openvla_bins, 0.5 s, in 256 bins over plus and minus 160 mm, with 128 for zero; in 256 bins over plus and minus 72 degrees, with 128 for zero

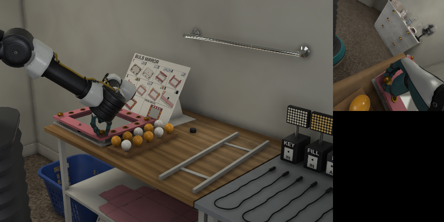R -270 87 1902, -2 90 44, -96 -14 24, 18, tips 14 28 124, 24 60 125, 6 62 124, -11 43 56, -22 42 51. Base. Camera 779, -1 -94 -34

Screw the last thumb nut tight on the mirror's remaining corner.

126 128 128 129 192 150 8 128 128 128 128 128 128 128 127 128 128 128 128 128 128 128 128 128 128
